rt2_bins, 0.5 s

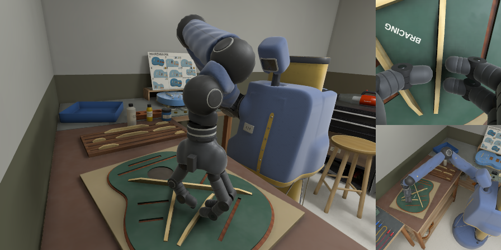R 763 256 37, -2 3 -100, -39 92 3, 14, tips 0 -19 158, 15 18 160, -15 17 160. Base. Camera 1038 541 377, -60 -73 -33, -78 62 3

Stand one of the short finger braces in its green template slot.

0 88 62 147 128 127 111 231 128 128 128 128 128 128 128 128 128 128 128 128
